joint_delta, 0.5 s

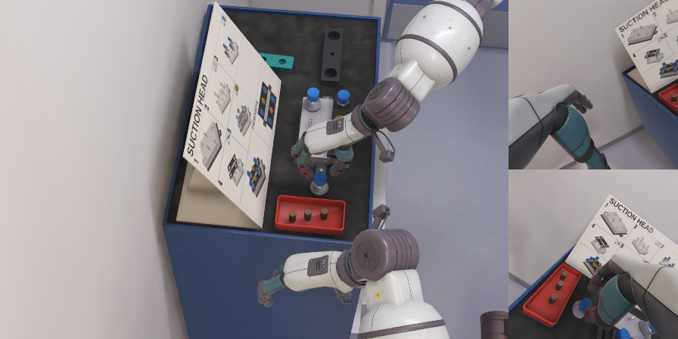R joints 8 126 45 127 83 -62 72, 662 -219 1046, 4 -1 -100, 100 -4 4, 34, tips 21 31 153, 34 85 155, 9 85 154. L joints 146 46 -74 116 80 -97 67, 682 123 1140, 0 0 -100, -100 0 0, 119, tips 22 14 152, 30 -130 154, 6 -130 154. Torso joints 268. Base. Camera 709 729 2489, 6 -54 -84, -100 -8 -2

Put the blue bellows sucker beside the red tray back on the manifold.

R467493483522445521541490t500507500i500494500m500495500 B500500500
